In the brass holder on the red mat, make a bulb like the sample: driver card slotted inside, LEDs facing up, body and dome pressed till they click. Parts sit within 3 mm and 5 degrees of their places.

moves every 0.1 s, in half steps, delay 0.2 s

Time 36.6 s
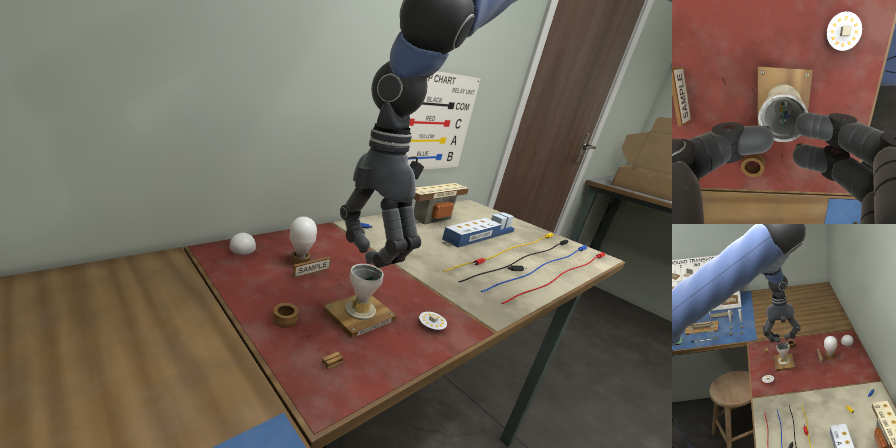C523 R524568389500600500557500418017t500479659i515519660m485519660e601422440

R585532491500496500500e524510527
R595550491502496499500
R591554489502496499500
R583556490500496500500e513544540
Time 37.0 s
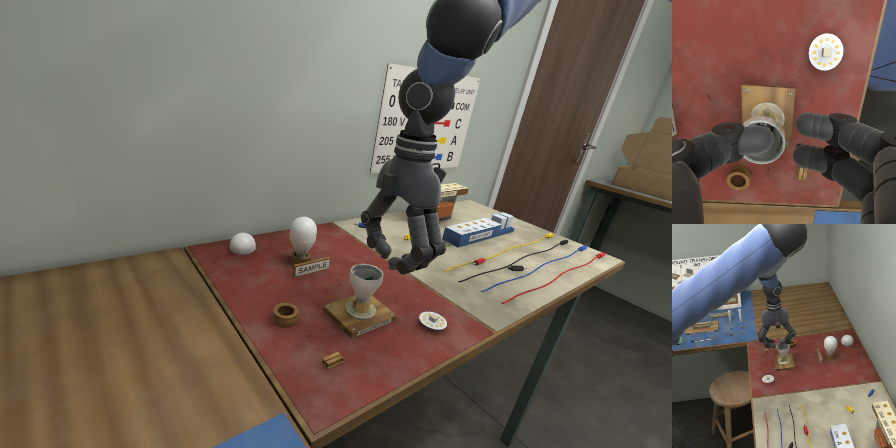C523 R538572388500600500559500419017t500479659i515519660m485519660e607423445

R570554492e514568554
R550542494499498498500e508566546
R529530496
R514518495
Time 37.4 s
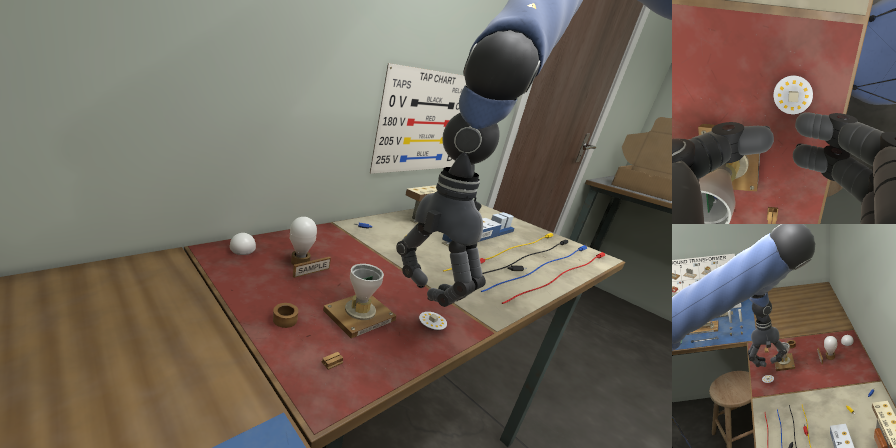C523 R554584386499600500561500421017t500479659i515519660m485519660e609434454

R505512494
R502504496
hold
hold
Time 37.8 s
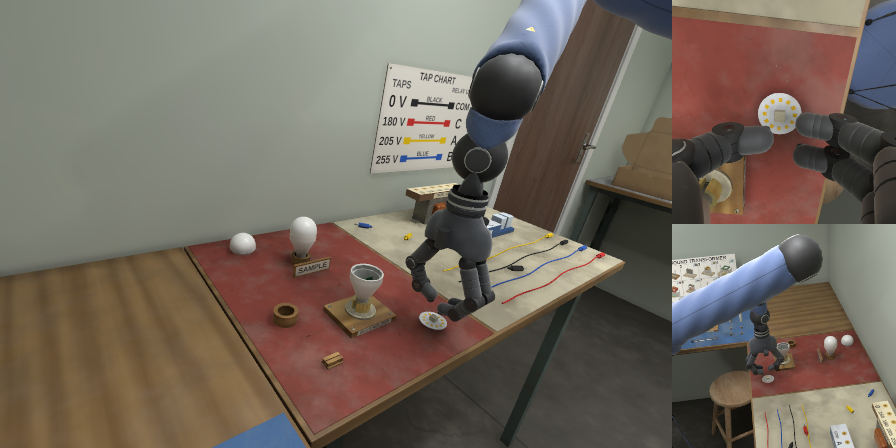C523 R557588386500600500561500421017t500479659i515519660m485519660e608436455

hold
R494512499
R490526500
R493532500
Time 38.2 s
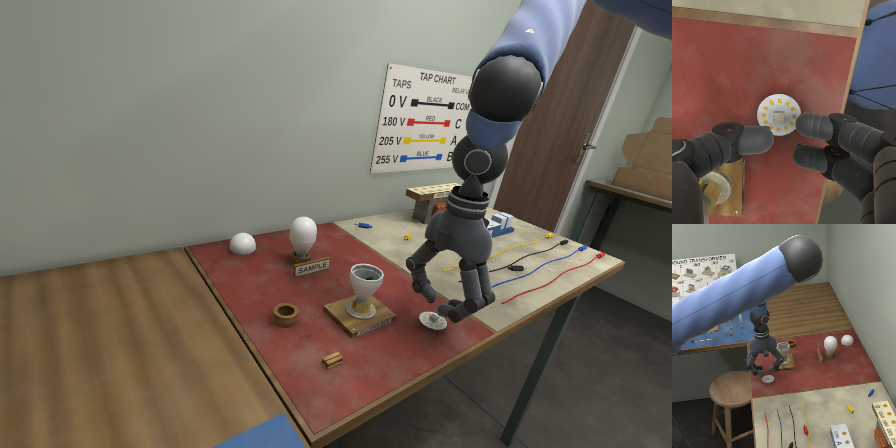C523 R557588386500600500561500421017t500479659i515519660m485519660e608437455

R497528500
R500518497501500502500
R502508496
hold
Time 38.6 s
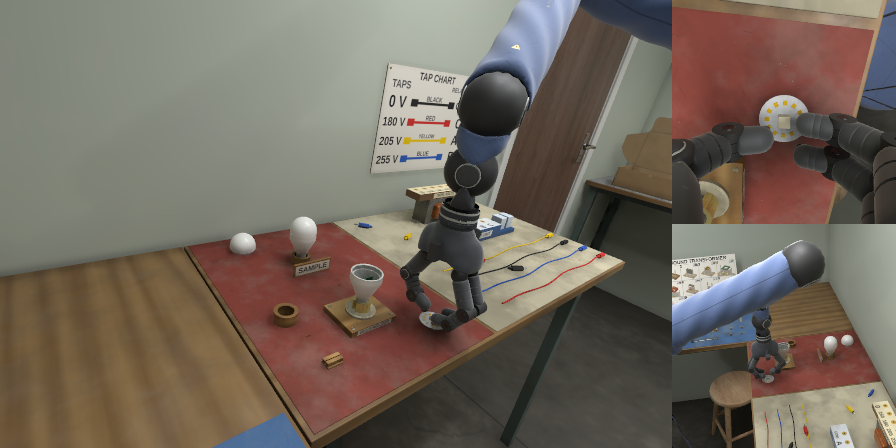C523 R555594387500600500561500421017t500479659i515519660m485519660e605442456

hold
Rt500505500i500495500m500496500
Rt500506500m500495500
Ri500495500
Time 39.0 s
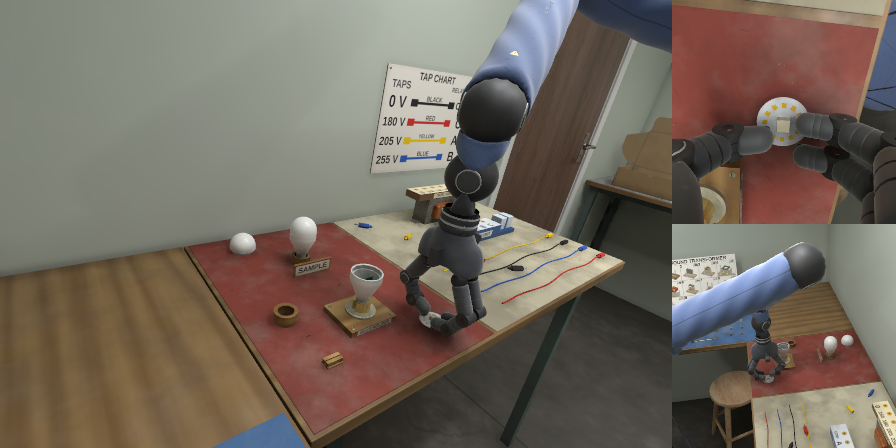C523 R556595387500600500561500421016t500480659i515518660m485519660e605443456

Rt500504500i500495500m500495500
Rt500503500i500495500m500495500
Rt500503500i500495500m500495500
Rt500499499i500499499m500495500
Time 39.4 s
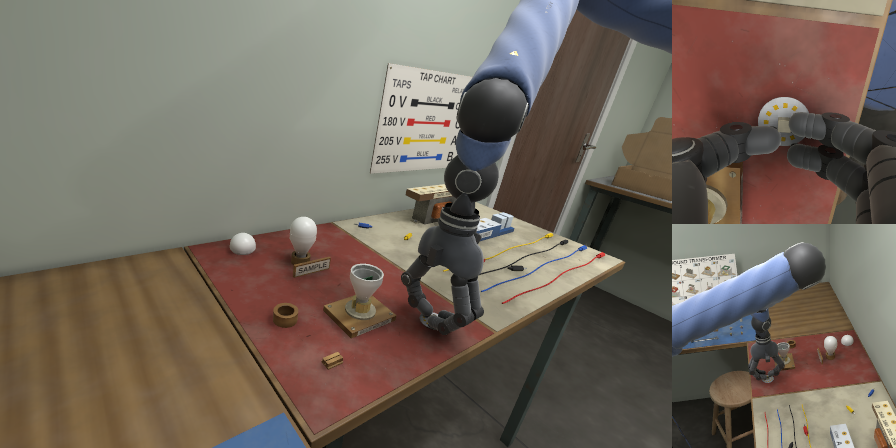C523 R556595387500600500561500421005t500486659i515513661m485512660e605442456

Rt500501499i500498499m500501500
Rt500503498i500497498m500500499
Rt500504498i500497498m500500499
Ri500496498
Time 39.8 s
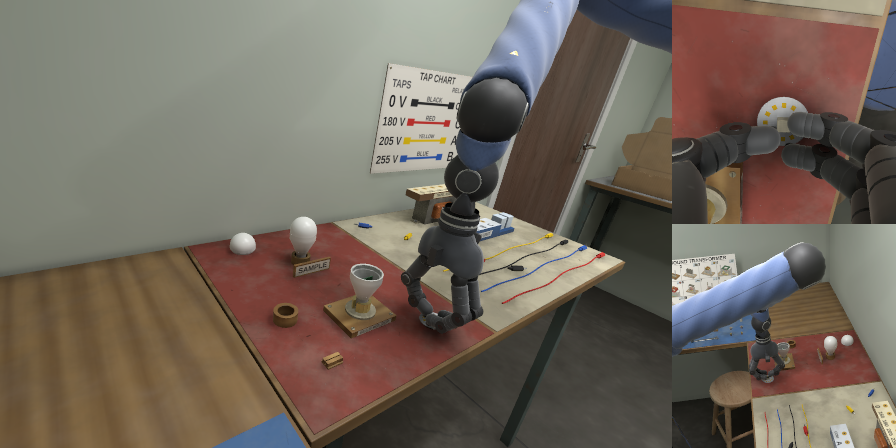C523 R556595387500600500561500421004t500485659i515512661m485510660e605442456

hold
hold
R500486497e505488497
R498472497
R489450498500502500500
